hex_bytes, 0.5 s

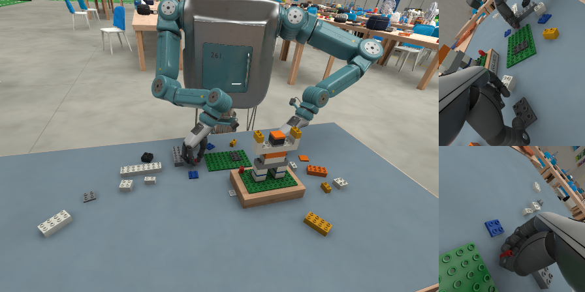R -56 505 626, 0 100 0, -78 0 -63, 7, tips 15 35 124, 24 57 126, 6 58 125. L 268 496 705, 0 100 0, 77 0 63, 27, tips 16 -18 106, 16 -76 108, 7 -43 74. Base. Camera 524, 3 57 82, 100 -6 0

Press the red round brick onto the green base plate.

7D676E7147FF80273EFFF8008008007F97EF7F4800800800800800800800800800B91800800800800800800800800800800800800
